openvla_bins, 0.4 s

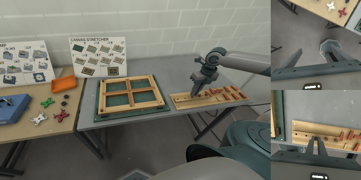R 373 24 688, -1 70 72, 98 -12 12, 15. L -514 184 187, 0 69 72, 75 -48 45, 128. Base. Head -25 46. Camera 564, 0 -69 -72

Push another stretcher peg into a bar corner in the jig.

93 93 131 129 128 128 20 128 128 128 128 128 128 255 128 128 128 128 128
